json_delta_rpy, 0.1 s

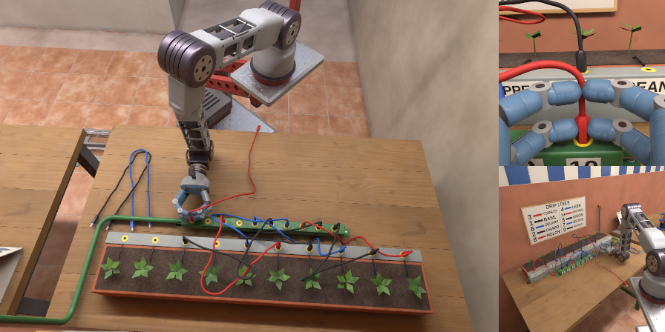R 476 -614 69, 65 -76 1, -76 -65 0, 0, tips 18 -8 129, 18 8 131, -18 12 130, -18 -11 130. Base. Camera 810 -716 939, -33 36 -87, 72 69 1

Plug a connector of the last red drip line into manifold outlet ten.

{"arm": {"grip": 0.13, "thumb": {"thumb_x": 0.1, "thumb_y": -1.5, "thumb_z": 0.4}, "index": {"index_x": 0.0, "index_y": 1.4, "index_z": -0.2}, "middle": {"middle_x": 0.0, "middle_y": 1.2, "middle_z": 0.0}, "ring": {"ring_x": 0.0, "ring_y": -1.1, "ring_z": 0.0}}}
